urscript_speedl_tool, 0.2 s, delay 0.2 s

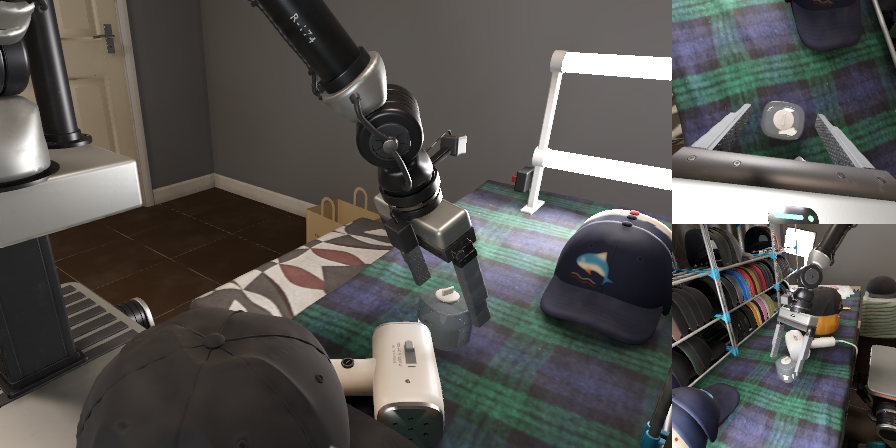R 164 350 575, 39 89 22, 50 0 -87, 108. Camera 417, 1 40 92, 100 -2 0

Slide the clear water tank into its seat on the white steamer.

speedl(in_tool([-0.030, -0.002, 0.048, -0.01, 0.40, 0.02]), a=5)
rq_move(40)
